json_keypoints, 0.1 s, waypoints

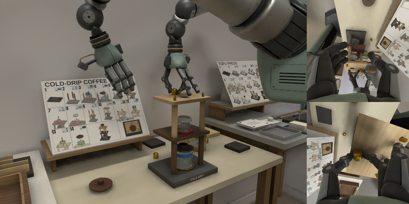R 463 15 330, 0 -1 -100, -100 4 0, 22, tips 0 -22 145, 23 89 140, 0 18 146, -23 78 145. L 521 265 361, -14 -35 -93, 93 -37 0, 50, tips 0 35 145, 23 -33 146, 0 -33 147, -23 -33 147. Base. Camera -13 815 466, 58 -79 -20, -81 -59 -1
{"right": {"points": [463.1, 16.3, 450.0, 484.3, 14.7, 330.0, 442.0, 16.2, 330.0], "thumb": [0.0, -21.6, 144.7], "index": [23.0, 88.8, 140.2], "middle": [0.0, 18.4, 146.3], "ring": [-23.0, 78.3, 145.2]}, "left": {"points": [537.7, 307.6, 471.8, 552.9, 252.3, 360.8, 488.4, 278.3, 360.8], "thumb": [0.0, 34.5, 144.6], "index": [23.0, -33.1, 146.3], "middle": [0.0, -32.7, 146.7], "ring": [-23.0, -32.7, 146.6]}, "base": [0.0, 0.0, 0.000]}

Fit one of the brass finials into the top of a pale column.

{"right": {"points": [462.7, 16.3, 471.3, 488.2, 14.5, 351.3, 437.4, 16.4, 351.3], "thumb": [0.0, -27.0, 144.7], "index": [23.0, 88.2, 140.8], "middle": [0.0, 22.6, 146.3], "ring": [-23.0, 77.9, 145.3]}, "left": {"points": [537.5, 306.9, 472.0, 553.0, 251.7, 361.0, 488.0, 277.9, 361.0], "thumb": [0.0, 34.2, 144.6], "index": [23.0, -33.3, 146.3], "middle": [0.0, -33.1, 146.8]}, "base": [0.0, -0.6, 0.000]}
